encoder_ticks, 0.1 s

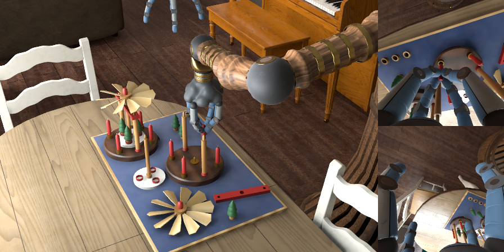R joints 67 84 -82 94 85 -98 -64, 684 -493 310, 0 0 -100, 0 100 0, 195, tips 0 -110 179, 109 0 179, 0 109 179, -109 0 179. L joints 28 82 -104 104 78 -78 40, 616 21 129, 1 0 -100, -77 64 0, 9, tips 0 13 180, 14 0 179, 0 -15 180, -15 0 179. Torso joints 341. Camera 734 1381 1055, -4 -83 -56, -100 7 -3
2808,3009,1117,3115,3013,929,1322,195,0,-110,179,109,0,179,0,109,179,-109,0,179,2361,2984,862,3234,2936,1158,2498,9,0,13,180,14,0,179,0,-15,180,-15,0,179,341

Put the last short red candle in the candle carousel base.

2808,3009,1117,3114,3013,929,1322,195,0,-110,179,109,0,179,0,109,179,-109,0,179,2360,2982,860,3232,2934,1159,2498,0,0,6,176,5,-1,174,0,-4,174,-7,1,174,341
